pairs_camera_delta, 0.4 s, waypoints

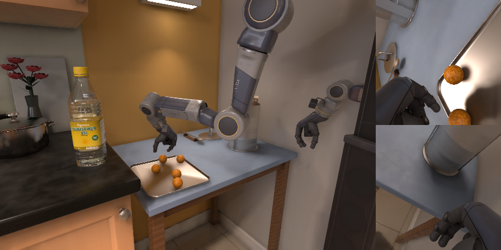R 478 78 848, 8 99 11, -41 -7 91, 25, tips 15 26 124, 23 67 125, 6 67 125, -10 40 66, -21 39 59. L -109 106 913, -37 81 46, -81 -4 -58, 32, tips 15 -14 125, 15 -79 125, 6 -43 74, -10 -40 66, -22 -39 60. Base. Camera 403, 0 -97 -26

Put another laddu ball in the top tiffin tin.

R: position x=+0 y=+0 z=+0 grip=-1 thumb thumb_x=+0 thumb_y=+0 thumb_z=+0 index index_x=+0 index_y=+1 index_z=+1 middle middle_x=+0 middle_y=+0 middle_z=+0 ring ring_x=+0 ring_y=+0 ring_z=-1 little little_x=+0 little_y=+0 little_z=+0 | L: position x=+2 y=+12 z=+4 rotation rx=-0.1 ry=+0.4 rz=+0.1 grip=-4 thumb thumb_x=+0 thumb_y=-5 thumb_z=+0 index index_x=+0 index_y=+5 index_z=+0 middle middle_x=+0 middle_y=+0 middle_z=+0 ring ring_x=+0 ring_y=+0 ring_z=+0 little little_x=+0 little_y=+0 little_z=+0 | base forward=+0 left=+0 turn_left=+0.0
